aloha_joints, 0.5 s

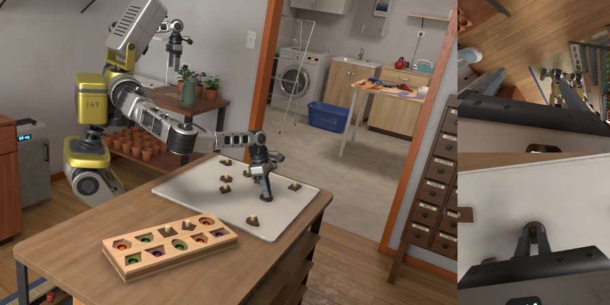R joints 68 70 -73 86 -116 75 61, 502 -496 31, 27 -25 -93, -68 -73 0, 14. L joints -11 120 24 89 120 -100 11, 377 437 288, 0 0 -100, 0 -100 0, 110. Torso joints 330. Base. Camera -205 -1641 690, 39 84 -36, 92 -37 13
[-0.189, 2.103, 0.415, 1.553, 2.099, -1.751, 0.194, 1.00, 1.195, 1.226, -1.272, 1.495, -2.023, 1.307, 1.059, 0.13, 0.330, 0.000, 0.000, 0.000]

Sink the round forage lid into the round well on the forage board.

[-0.188, 2.103, 0.415, 1.553, 2.098, -1.751, 0.194, 1.00, 1.258, 1.250, -1.231, 1.526, -1.995, 1.406, 1.027, 0.00, 0.330, 0.000, 0.000, 0.000]
